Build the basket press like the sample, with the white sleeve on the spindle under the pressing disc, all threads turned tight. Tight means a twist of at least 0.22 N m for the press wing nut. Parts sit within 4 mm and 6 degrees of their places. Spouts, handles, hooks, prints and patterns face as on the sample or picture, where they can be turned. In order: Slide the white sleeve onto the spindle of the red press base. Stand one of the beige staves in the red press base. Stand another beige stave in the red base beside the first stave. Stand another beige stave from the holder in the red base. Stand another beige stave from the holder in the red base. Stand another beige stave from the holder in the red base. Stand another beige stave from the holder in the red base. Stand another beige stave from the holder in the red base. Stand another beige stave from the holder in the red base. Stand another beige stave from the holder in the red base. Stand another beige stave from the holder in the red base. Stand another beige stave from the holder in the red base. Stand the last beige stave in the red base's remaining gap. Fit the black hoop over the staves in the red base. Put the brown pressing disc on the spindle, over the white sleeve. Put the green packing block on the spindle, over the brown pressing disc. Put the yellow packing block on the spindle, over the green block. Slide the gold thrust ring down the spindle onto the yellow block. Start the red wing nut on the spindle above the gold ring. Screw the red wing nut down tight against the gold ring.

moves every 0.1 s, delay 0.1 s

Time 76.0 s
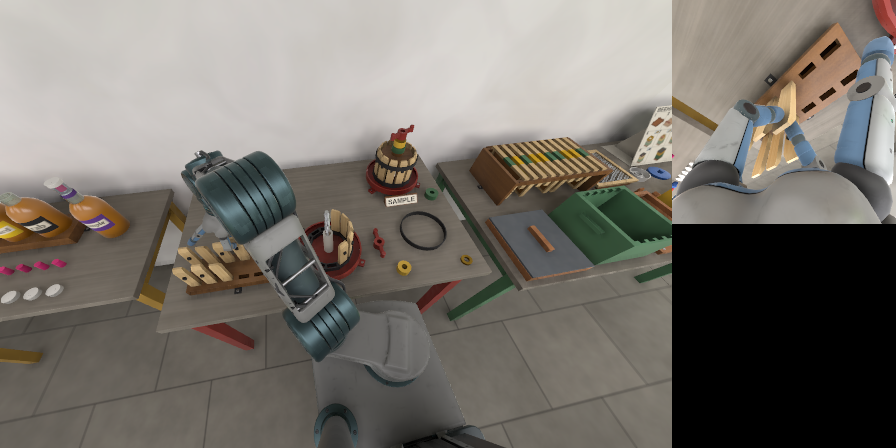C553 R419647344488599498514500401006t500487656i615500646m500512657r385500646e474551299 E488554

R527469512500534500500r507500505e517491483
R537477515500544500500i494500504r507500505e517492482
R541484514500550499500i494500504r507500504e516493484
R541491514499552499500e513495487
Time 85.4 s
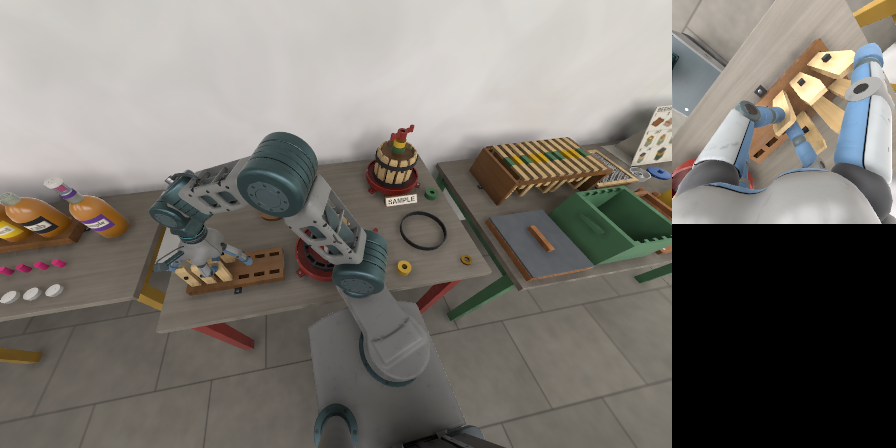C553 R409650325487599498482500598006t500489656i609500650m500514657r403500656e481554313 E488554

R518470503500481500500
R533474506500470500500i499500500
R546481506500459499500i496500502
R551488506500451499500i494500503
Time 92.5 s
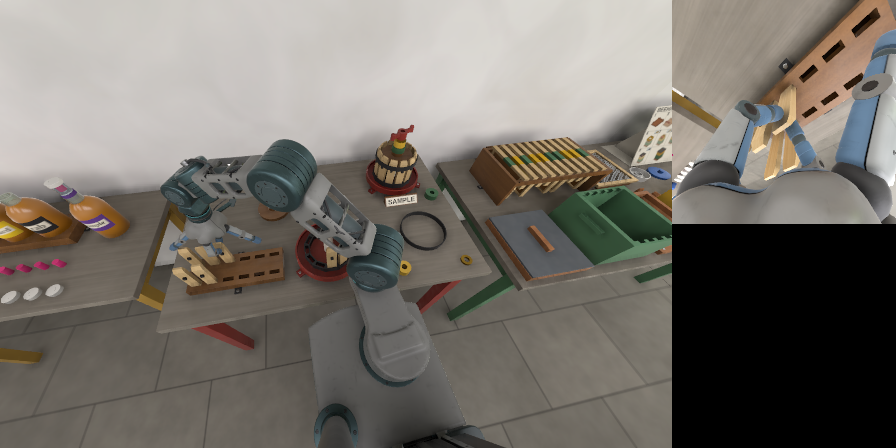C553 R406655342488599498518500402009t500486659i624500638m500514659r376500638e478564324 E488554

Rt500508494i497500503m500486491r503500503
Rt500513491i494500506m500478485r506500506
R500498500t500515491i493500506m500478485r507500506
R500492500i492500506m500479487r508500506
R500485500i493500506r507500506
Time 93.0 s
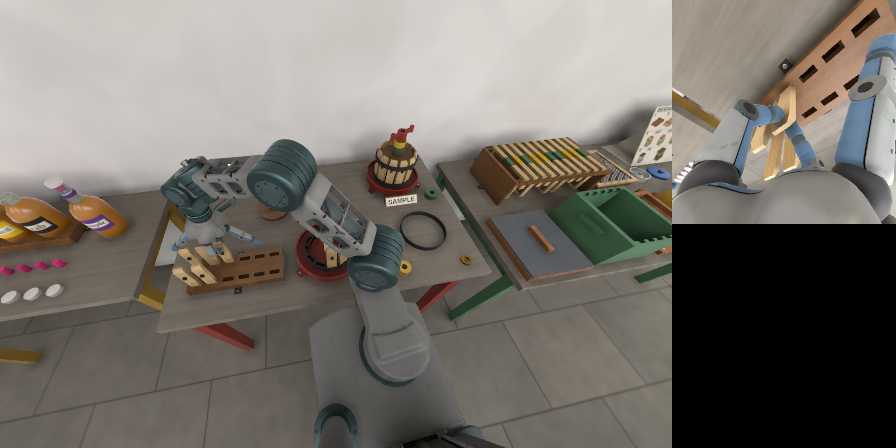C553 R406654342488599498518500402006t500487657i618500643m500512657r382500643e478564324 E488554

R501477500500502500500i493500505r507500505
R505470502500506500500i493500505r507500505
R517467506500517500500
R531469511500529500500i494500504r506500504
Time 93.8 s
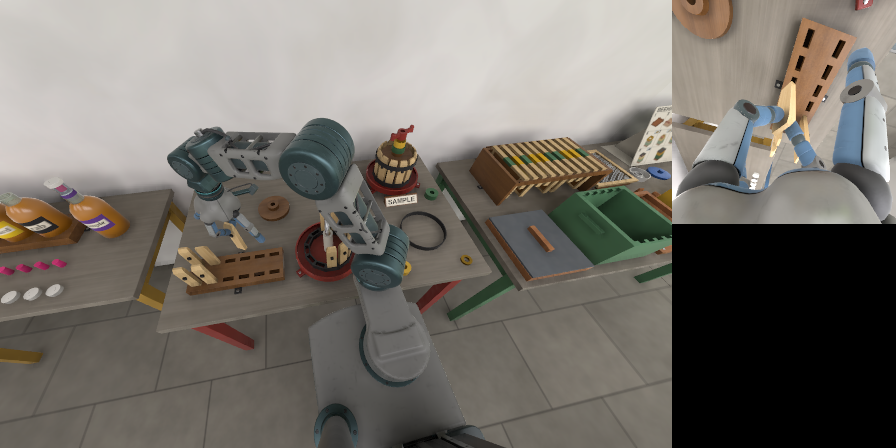C553 R425635349489599506451500413006t500487657i605500653m500512657r395500653e500551320 E488554

R545502515500552499500
R544504515500553499500e524496499
R545505514500552499500
R546505514500552499500
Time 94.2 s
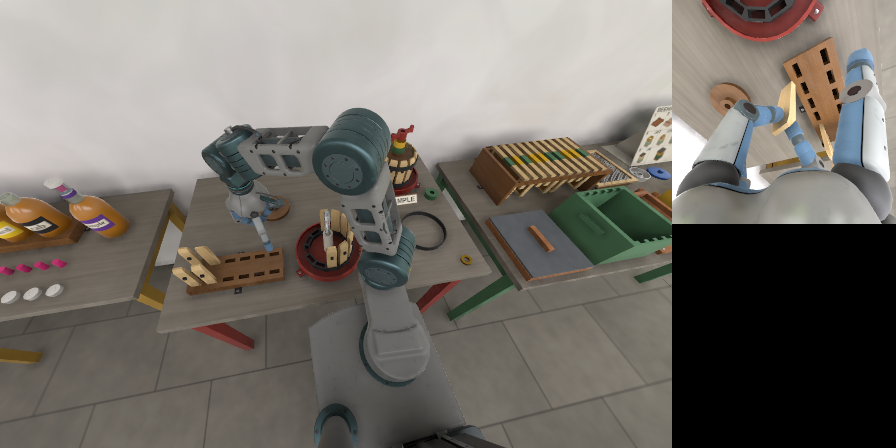C553 R442636355495599512407500462006t500487657i605500653m500512657r395500653e508549320 E488554

R546505515500551500500
R547505516500550500500
R547504515499545500500
R543504515499538499500
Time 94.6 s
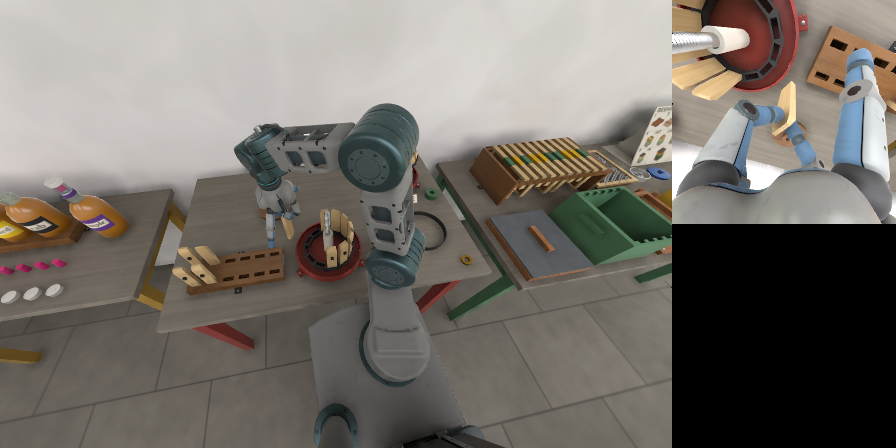C553 R462638361504599512407499536006t500487657i605500653m500512657r395500653e517547320 E488554

R535503514500528499500
R527502512500519499500
R519501508500512500500
R511501505500506500500
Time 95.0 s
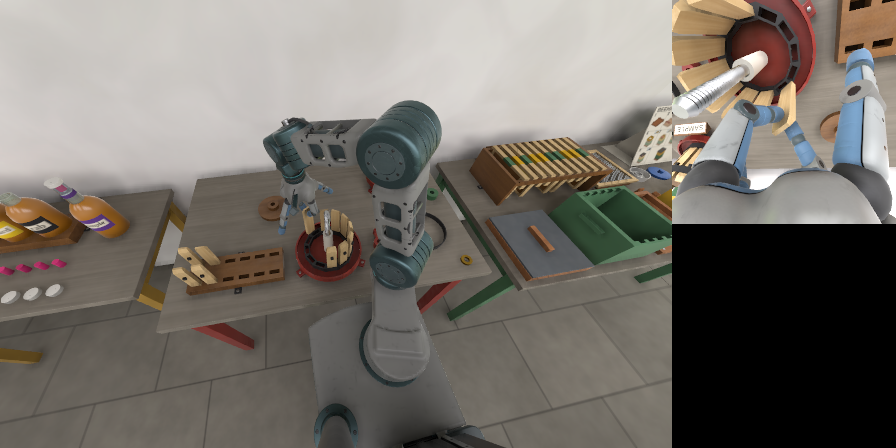C553 R479639368509599508433500574006t500487657i605500653m500512657r395500653e524547321 E488554

R505501503500502500500
R501500501
hold
hold
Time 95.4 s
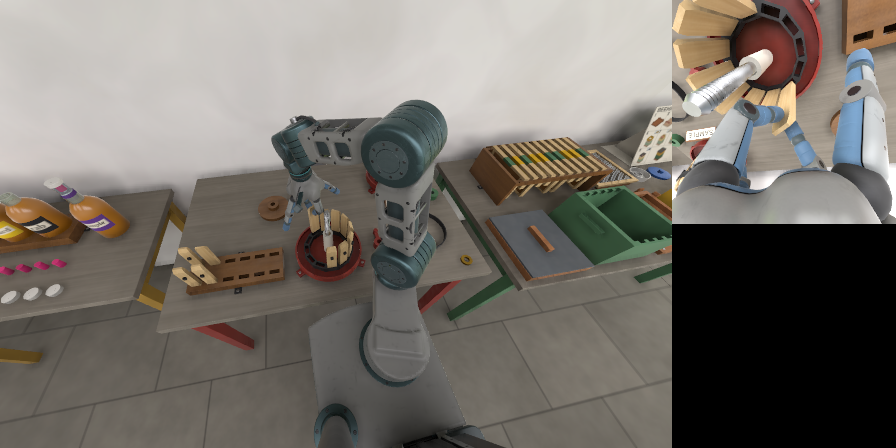C553 R481640369509599508435500576006t500487657i605500653m500512657r395500653e525547321 E488554

hold
R500504500
R500509501
R500512501
R500513500
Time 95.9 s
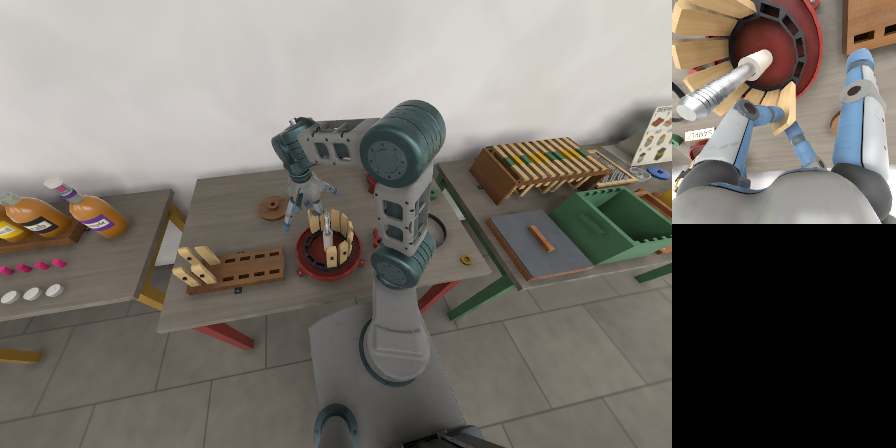C553 R481641369509599508435500576006t500487657i605500653m500512657r395500653e524547321 E488554

R500514500
R500514500
R500512500
R500508500
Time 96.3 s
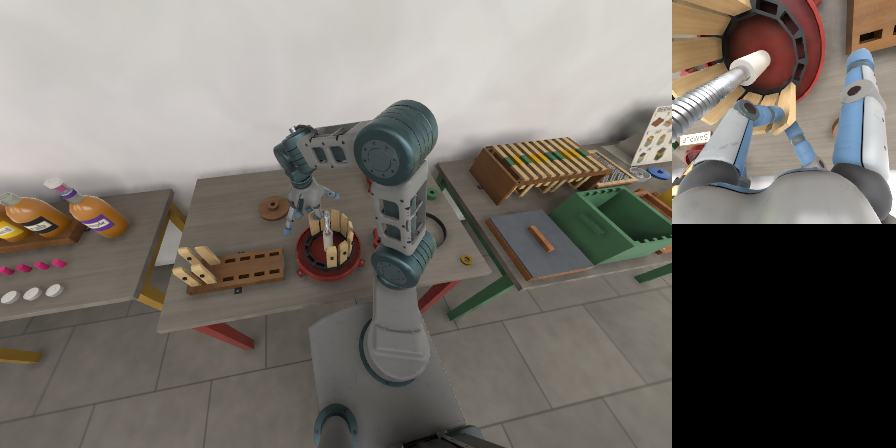C553 R481648369510599507435500576006t500487657i605500653m500512657r395500653e522548323 E488554

R500504500
hold
Rt500513493m500478486
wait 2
R500497500
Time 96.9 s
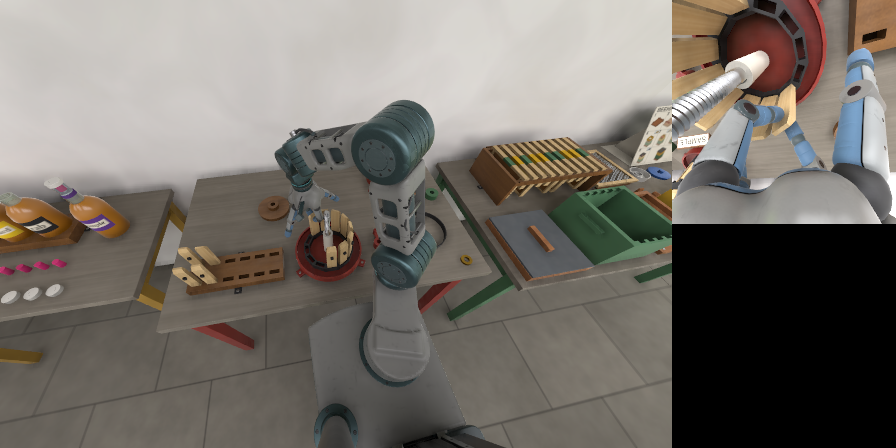C553 R481649369509599508435500576006t500487657i605500653m500512657r395500653e522548324 E488554

R500491500
R500484500
R500480500
R500483500
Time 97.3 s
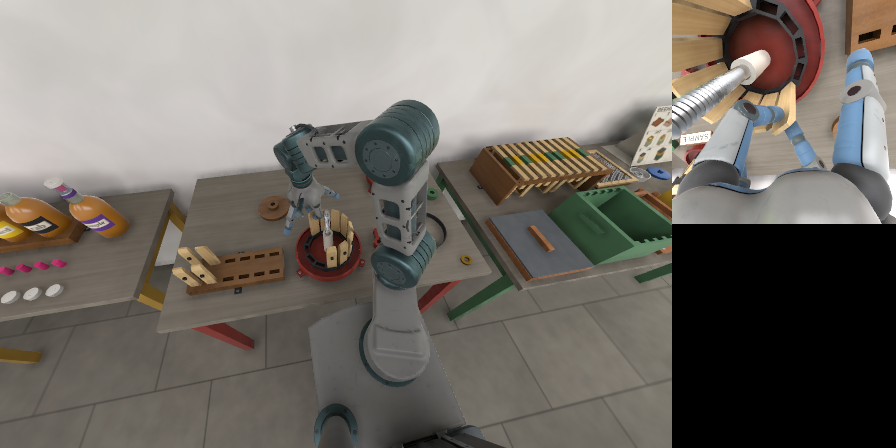C553 R481644369509599508435500576006t500487657i605500653m500512657r395500653e524547322 E488554

R500487500
R500493500
R500497500500501500500
R500500500
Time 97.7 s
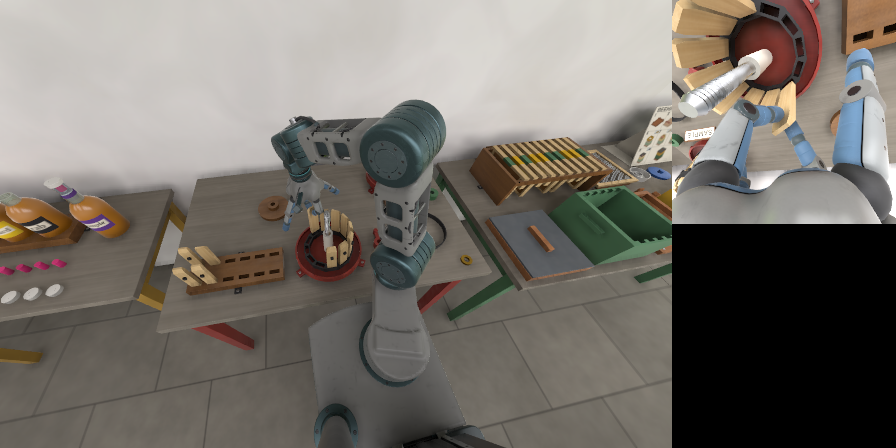C553 R481640369509599508435500576006t500487657i605500653m500512657r395500653e525547321 E488554

hold
hold
R500504500
R501508499
R501511499
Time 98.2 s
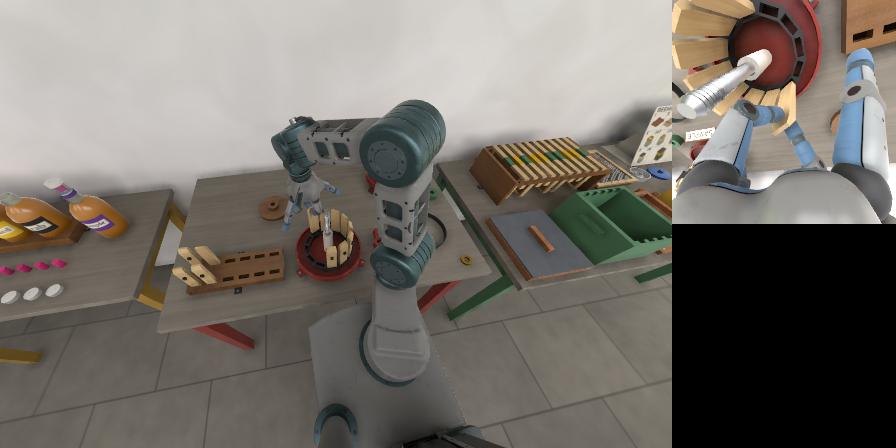C553 R481641369509599508436500577006t500487657i605500653m500512657r395500653e524547321 E488554

R500512500
R500513501
R500514500
R501512500
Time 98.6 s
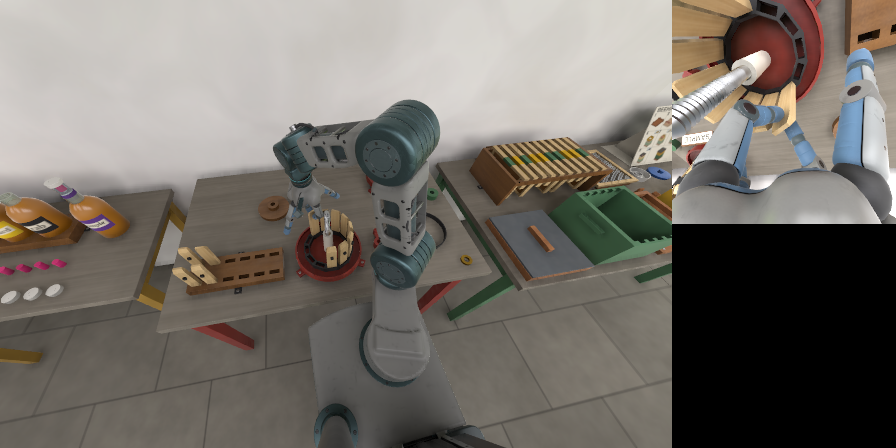C553 R481647369509599508436500577006t500487657i605500653m500512657r395500653e522548323 E488554

R500509500
hold
hold
R500502500
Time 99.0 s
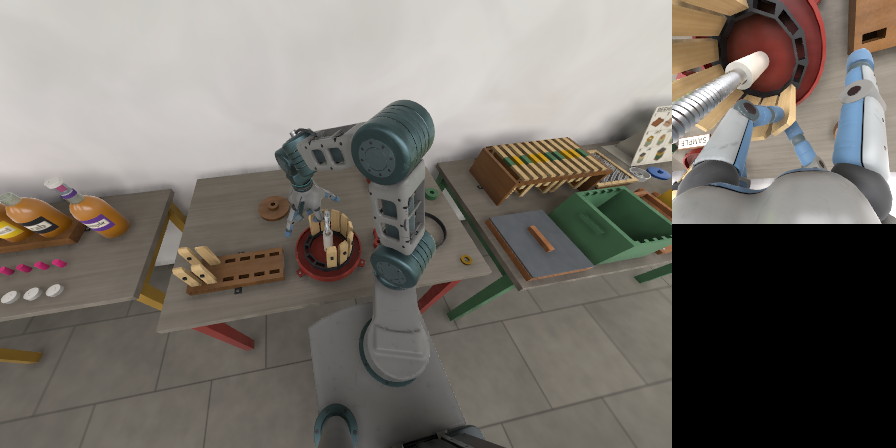C553 R481649369509599508436500577006t500487657i605500653m500512657r395500653e522548324 E488554

hold
R500501500
R500497500
R500492500
R500485500
R500481500
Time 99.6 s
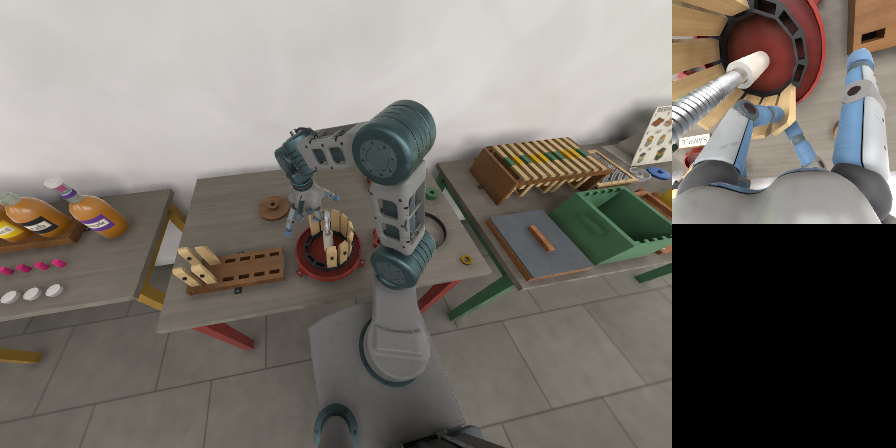C553 R481647369509599508436500577006t500487657i605500653m500512657r395500653e523547322 E488554

R500482500
R500486500500500499500
R500493500
hold
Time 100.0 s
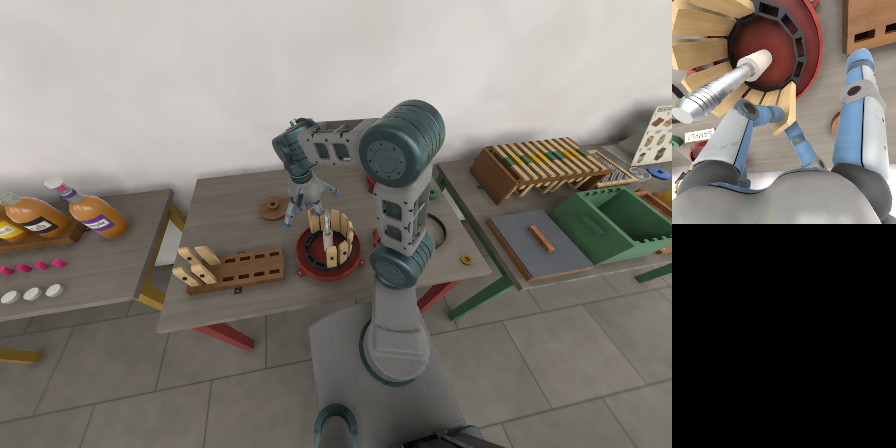C553 R481641369509599508436500577006t500487657i605500653m500512657r395500653e524547321 E488554

hold
hold
R500503499
R499507499
R499510500
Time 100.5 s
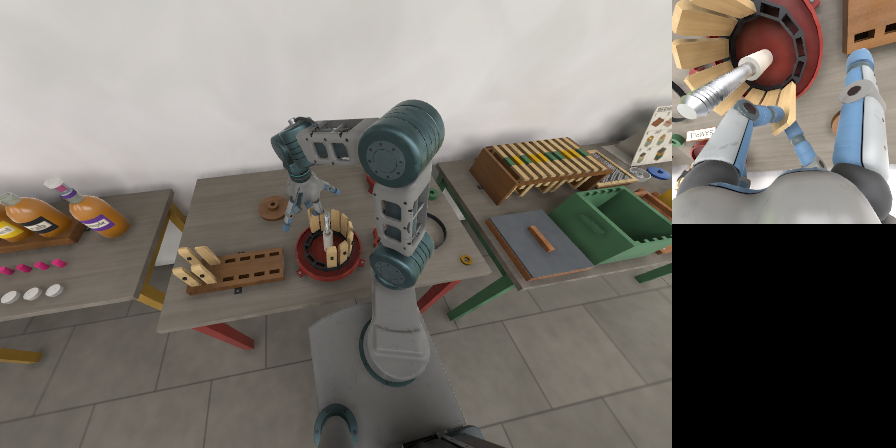C553 R481641369510599508436500577006t500487657i605500653m500512657r395500653e524547321 E488554

R500511500
R501513500
R501514500
R500512500
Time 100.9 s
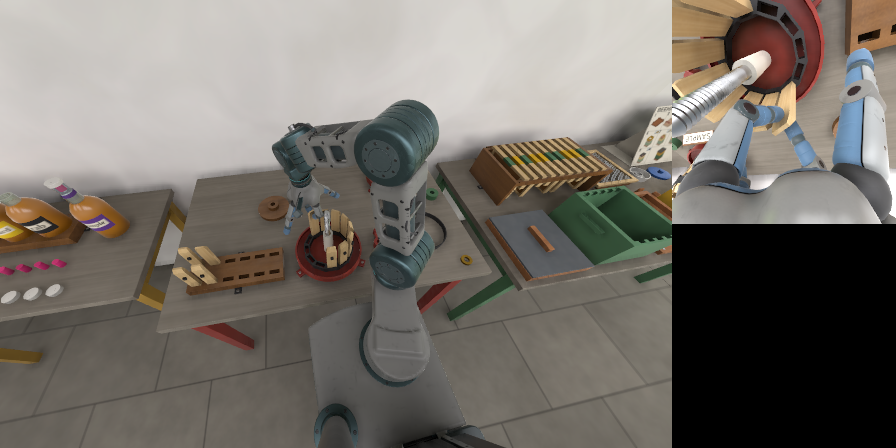C553 R481646369510599508436501577006t500487657i605500653m500512657r395500653e522547323 E488554

R500508500
R500504500
hold
hold
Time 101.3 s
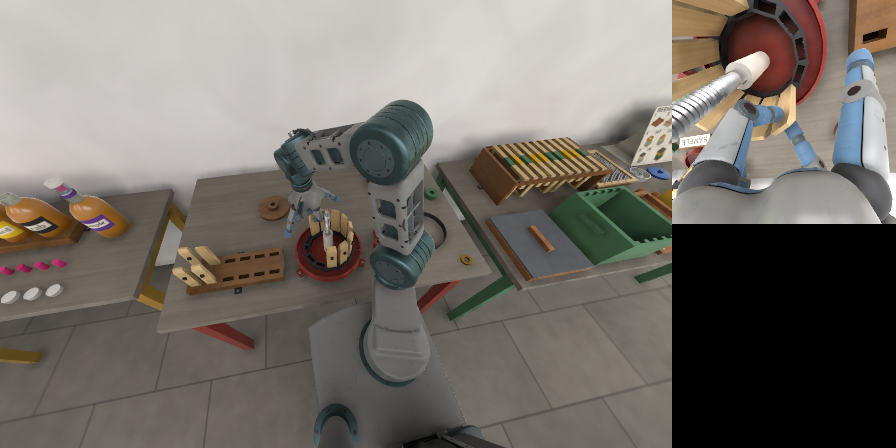C553 R481649369510599508436500577006t500487657i605500653m500512657r395500653e521548323 E488554

Rt500507497m500488494
R500500500t500499500m500501500
Rt500498500m500502500
R500499500t500496500m500504500
R500493499t500494500i505500496m500506500r495500496
R500486499t500494500i510500493m500507500r490500493
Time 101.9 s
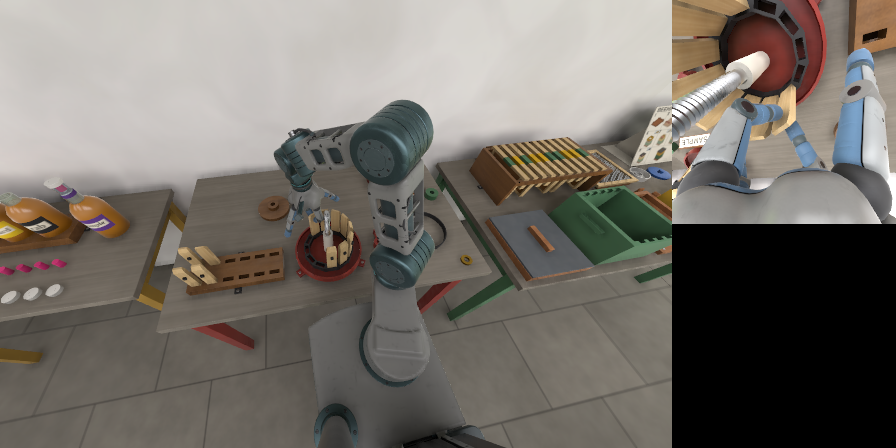C553 R481648369510599508436501577015t500483657i606500652m500516657r394500652e522548323 E488554

R497479498t500496500i514500489m500505500r486500489
R491474496i513500490r487500490
R478477489500501500500i510500492r490500492
R465484481500503501500i506500495r494500495
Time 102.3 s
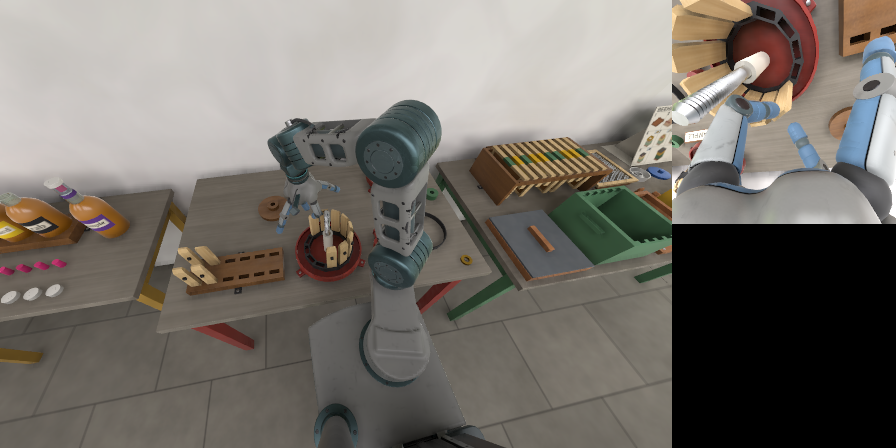C553 R478640367510599508436500577023t500479657i619500642m500521657r381500642e523547321 E488554

R453492474499506501500
R446496471499508501500i502500498e469505501
R443498470499510502500i501500499r499500499
R444499469498511503500
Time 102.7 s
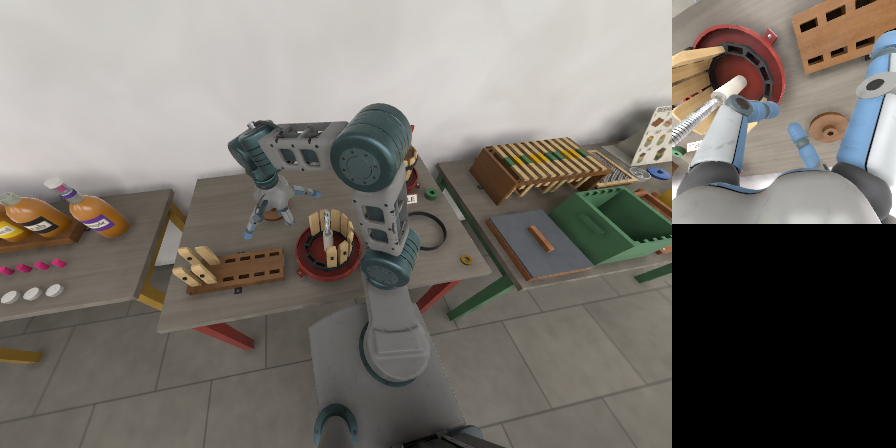C553 R458636356509599506444500583024t500479657i624500638m500521657r377500639e514548320 E488554

R444500469498511503500
R444501469499511503500
R445501469499512503500
R445502469499512503500
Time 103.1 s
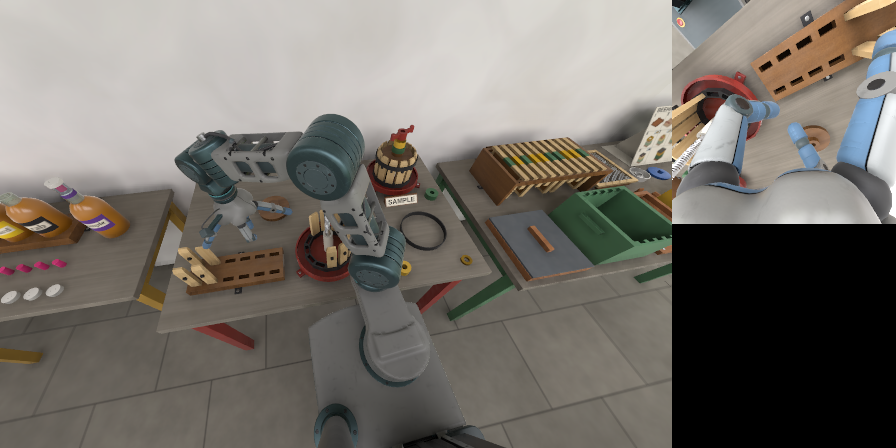C553 R434636343506600503458500591024t500479657i624500638m500521657r376500638e497551318 E488554

R444504470499511503500
R445506470499510504500
R448510471499509503500
R453514475499508503500
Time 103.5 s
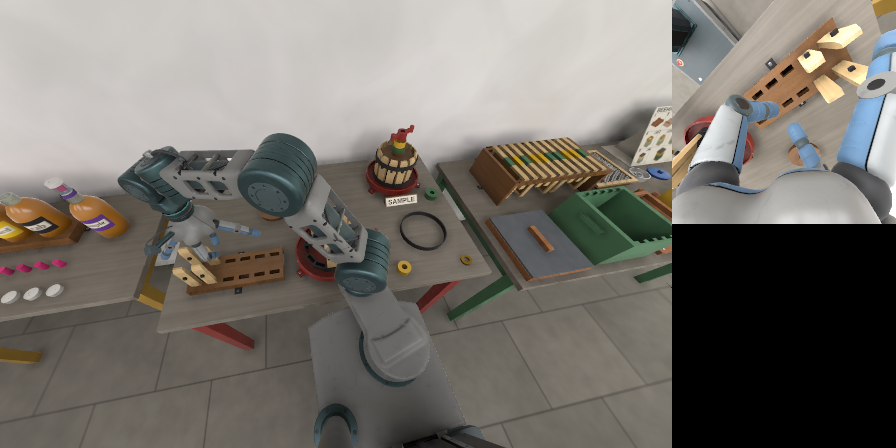C553 R411638330503600501474500596024t500479657i624500638m500521657r376500638e480556314 E488554

R463521481500506502500
R475525487500504502500
R487527494500502502500
R496527499t500504500m500496500
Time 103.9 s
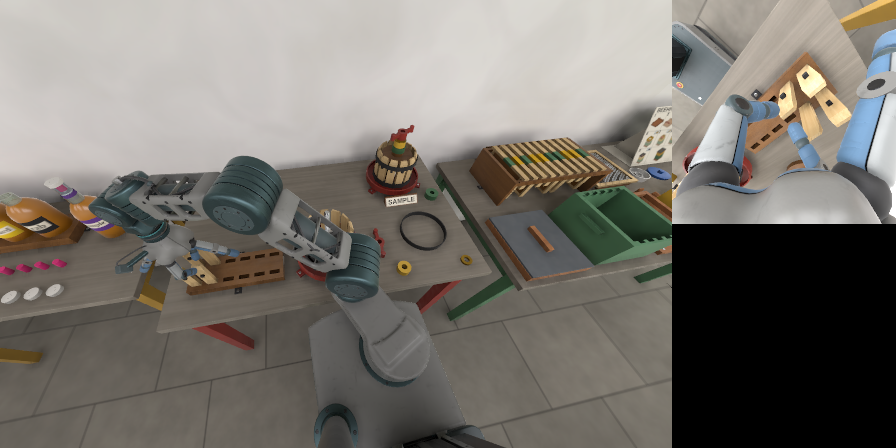C553 R396649322501600500482500598024t500479657i624500638m500521657r376500638e464564311 E488554

R501521500
R501513500m500496500
Rt500504500m500496500
R500502501t500504500m500496500
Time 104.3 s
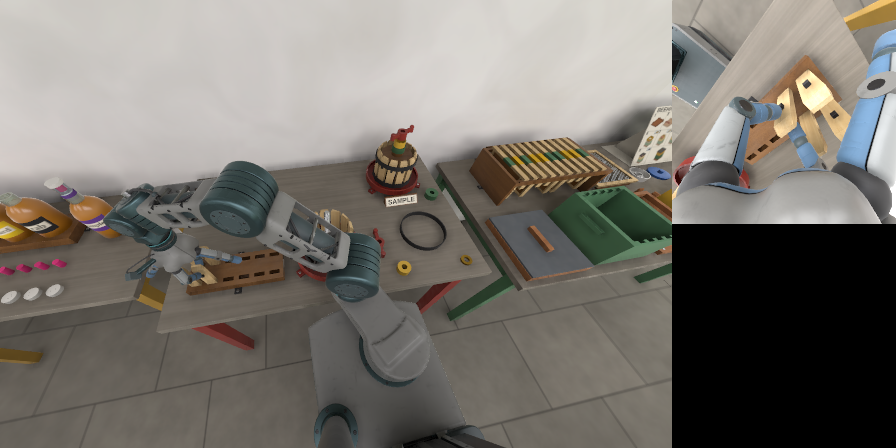C553 R396655322501600500482500598016t500483657i624500638m500517657r376500638e463566311 E488554

Rt500504500m500496500
R501500500t500504500m500496500
R501498500t500501499m500497498
R501493500t500506496i496500504m500489493r504500504
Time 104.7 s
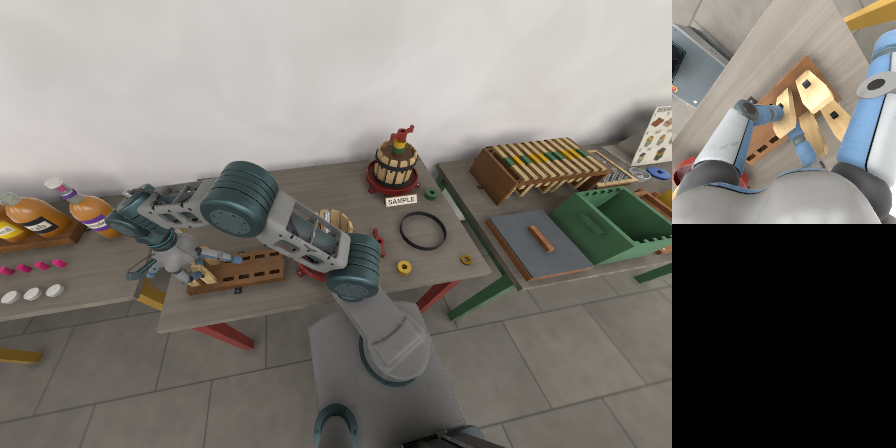C553 R396655322500600500482500598009t500486658i624500638m500515658r376500638e463566311 E488554

R500486500t500511493i493500506m500481488r507500506
R501476500500501500500t500513492m500479487
R505470501500502500500i493500505m500481489r507500505
R518468502500504500500i493500505r507500505
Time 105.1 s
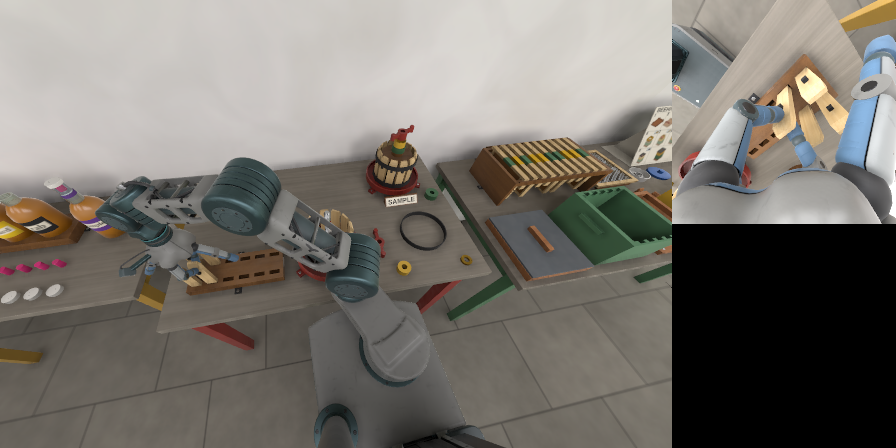C553 R396648322500600500483500598006t500487656i618500643m500513656r382500643e464564311 E488554

R533472504500506500500t500512494i493500505r507500505
R547479507500509500500i493500505r507500505e545479506
R556488509500512499500i493500505r507500505
R562496509499514499500i493500504r507500504
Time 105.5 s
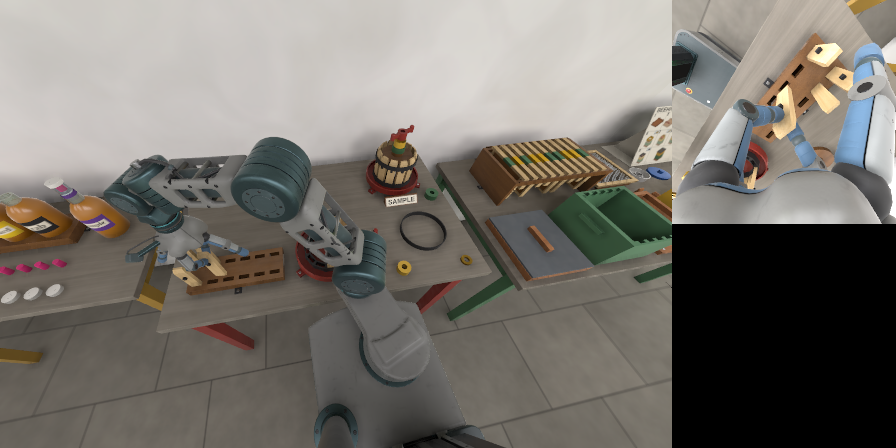C553 R411638324499600501493499600006t500487656i610500649m500513656r390500649e478555312 E488554

R563502508499515499500i493500504m500480488r507500504
R563505509500515499500i494500503r506500503
R562506509500515499500i494500503r506500503
R562506508499514499500
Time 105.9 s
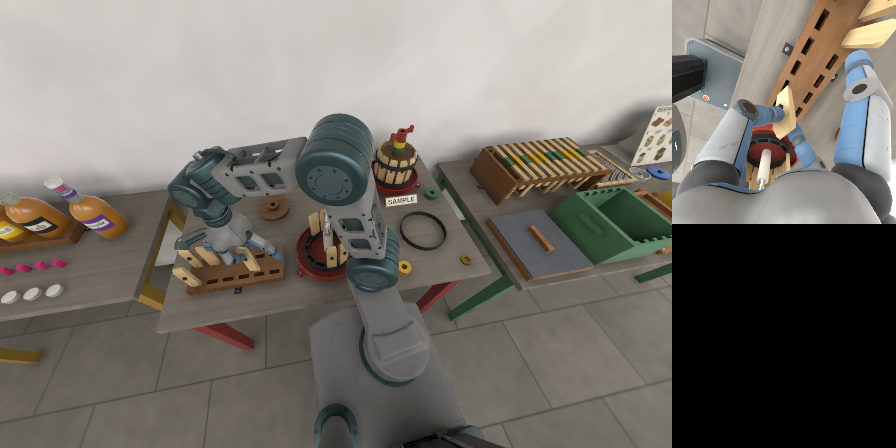C553 R438638328500600501515499599006t500487656i602500654m500513656r398500653e501548313 E488554

R562505508499513499500i496500502r504500502
R562503508500511499500
R560501508500508499500
R554499507
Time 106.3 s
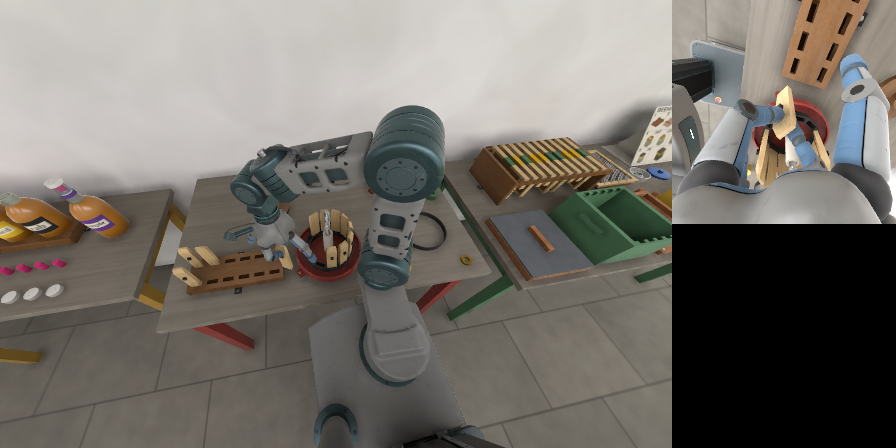C553 R464640331500600501532500595006t500487656i598500656m500513656r402500656e524545312 E488554

R547499506
R538499505
R529500505
R520501504500501500500
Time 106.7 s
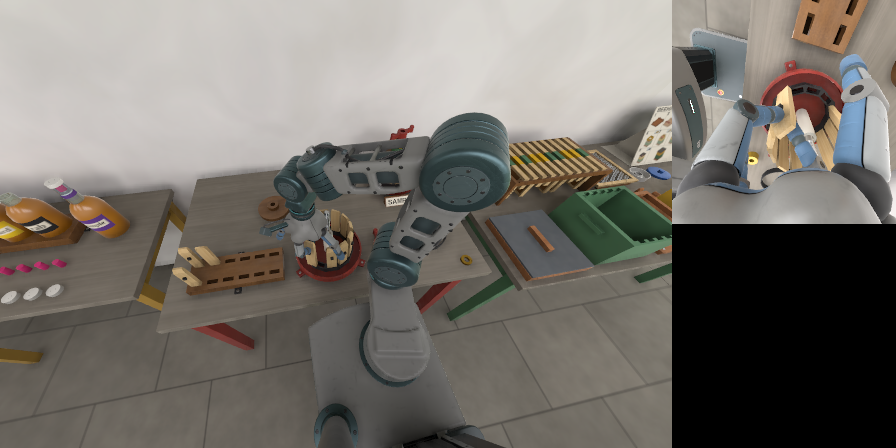C553 R483640334500600500534500594006t500487656i598500656m500513656r402500656e541545308 E488554

R512501503
R505500501500500499500
hold
hold
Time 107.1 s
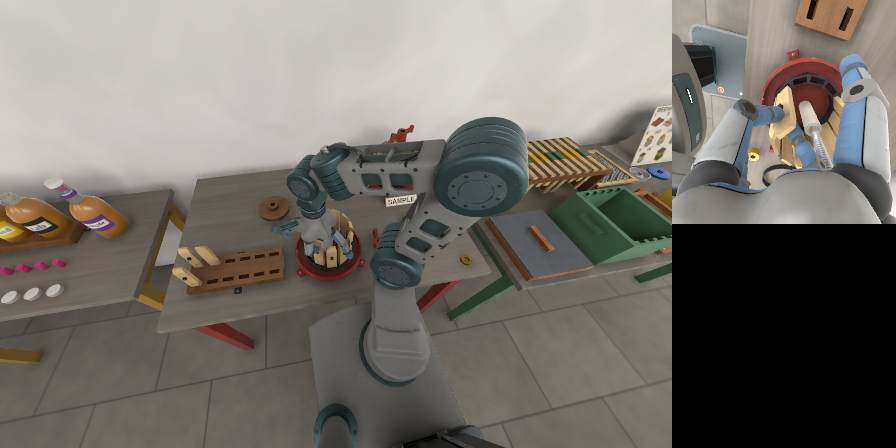C553 R487640335501600500534500594006t500487656i598500656m500513656r402500656e546545306 E488554

hold
R501503501
R501506501
R500508501
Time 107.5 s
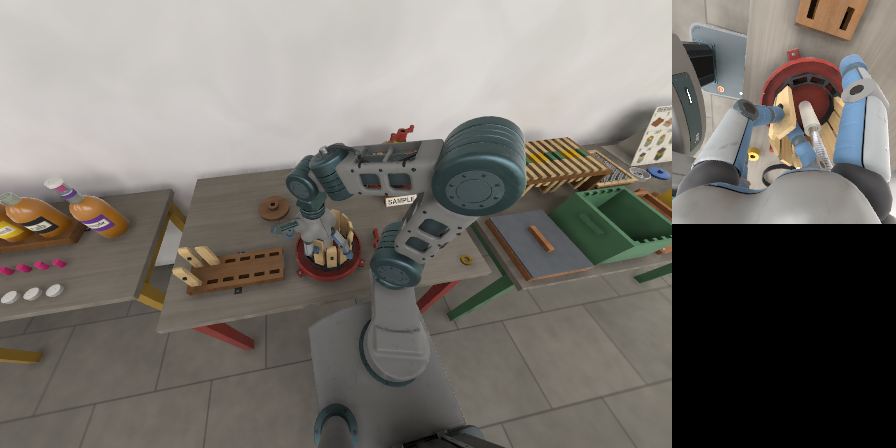C553 R487642335501600500534500594006t500487656i598500656m500513656r402500656e545545307 E488554

R500509500e497499506
R500511500e497499507
R501512500e495499505
R500512500e495499504
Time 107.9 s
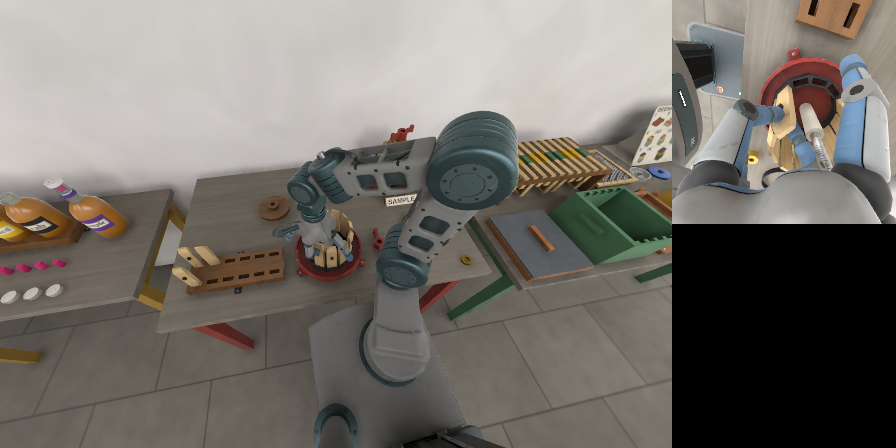C553 R487646335501600500534500594006t500487656i598500656m500513656r402500656e543545309 E488554

R499511500
R501507500
R500504500
hold
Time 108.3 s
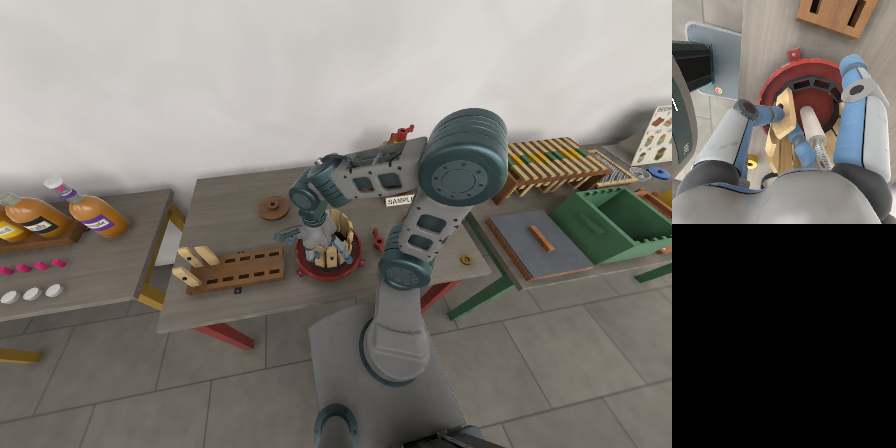C553 R487649335501600500534500594006t500487656i598500656m500513656r402500656e542544310 E488554

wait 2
Rt500506497m500490495
Rt500501500m500499500
R500499500t500498500m500502500
R500498500t500496500m500504500
R500493500t500496499m500504499
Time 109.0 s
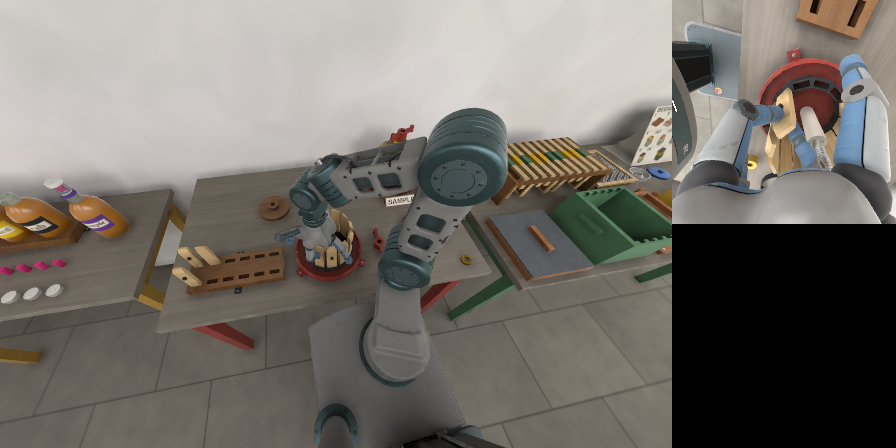C553 R487649335501600500534500594010t500486656i598500656m500515657r402500656e542544310 E488554

R500487500t500497500
R496479500t500497500i512500493m500503500r488500493
R489473500t500497501i515500491m500503501r485500491
R473472501i517500489r485500491
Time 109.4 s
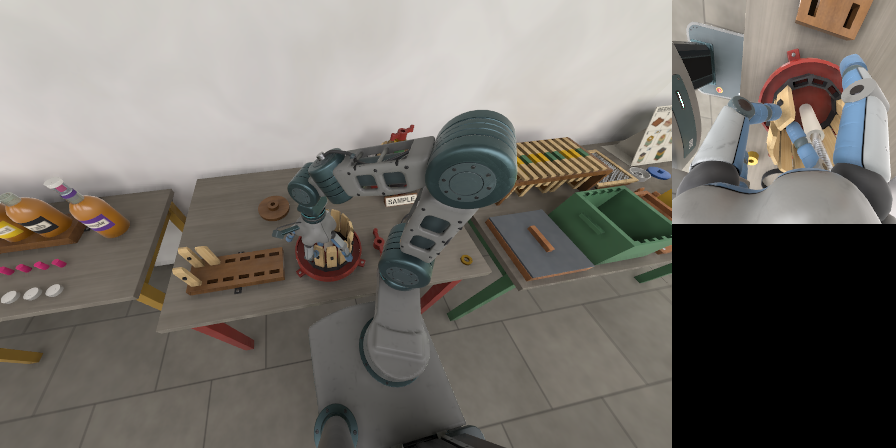C553 R487644335500600500534500594017t500482656i599500655m500518656r401500655e544544309 E488554

R457475501t500498501i513500491r487500491
R444483502i510500493r490500492
R438490503i507500495r491500493
R437496503i506500495r494500495
